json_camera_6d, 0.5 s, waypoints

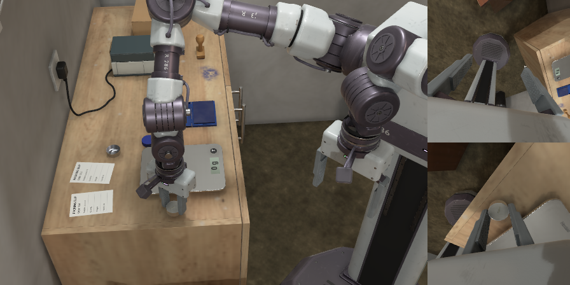R -97 160 1222, 1 72 69, -87 -34 37, 37. L 242 94 918, 2 72 69, -75 -45 49, 104. Camera 971, -1 -72 -69
{"right": {"position": [-0.097, 0.160, 1.222], "rotation": [-0.499, 0.603, -0.623, -0.866, -0.339, 0.366], "gripper": 0.037}, "left": {"position": [0.242, 0.094, 0.918], "rotation": [-0.663, 0.525, -0.533, -0.748, -0.448, 0.489], "gripper": 0.104}}

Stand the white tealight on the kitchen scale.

{"right": {"position": [-0.100, 0.084, 1.237], "rotation": [-0.499, 0.603, -0.622, -0.866, -0.337, 0.369], "gripper": 0.036}, "left": {"position": [0.242, 0.094, 0.918], "rotation": [-0.663, 0.524, -0.534, -0.748, -0.449, 0.488], "gripper": 0.104}}
